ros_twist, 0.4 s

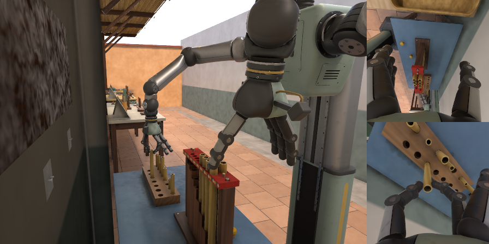R 519 -430 188, 0 1 -100, -74 67 0, 14, tips 0 -18 144, 23 97 134, 0 14 146, -23 97 134. L 476 354 416, -1 -17 -99, 100 -1 -1, 126, tips 0 76 145, 23 -74 147, 0 -74 147, -23 -74 147. Base. Camera 728 721 567, -30 -93 -20, -95 31 0

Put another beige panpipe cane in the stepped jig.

right_twist: {linear: {x: -0.037, y: 0.111, z: 0.179}, angular: {x: 0.00, y: 0.00, z: 0.00}}
right_gripper: {position: 0.000}
right_thumb: {thumb_x: 0.000, thumb_y: 0.000, thumb_z: 0.000}
right_index: {index_x: 0.000, index_y: -0.011, index_z: 0.007}
right_middle: {middle_x: 0.000, middle_y: 0.000, middle_z: 0.000}
right_ring: {ring_x: 0.000, ring_y: -0.017, ring_z: 0.012}
left_twist: {linear: {x: -0.001, y: -0.001, z: 0.001}, angular: {x: 0.00, y: 0.00, z: 0.00}}
left_gripper: {position: 0.126}
left_thumb: {thumb_x: 0.000, thumb_y: 0.000, thumb_z: 0.000}
left_index: {index_x: 0.000, index_y: 0.000, index_z: 0.000}
left_middle: {middle_x: 0.000, middle_y: 0.000, middle_z: 0.000}
left_ring: {ring_x: 0.000, ring_y: 0.000, ring_z: 0.000}
cmd_vel: {linear: {x: 0.000, y: 0.000}, angular: {z: 0.000}}
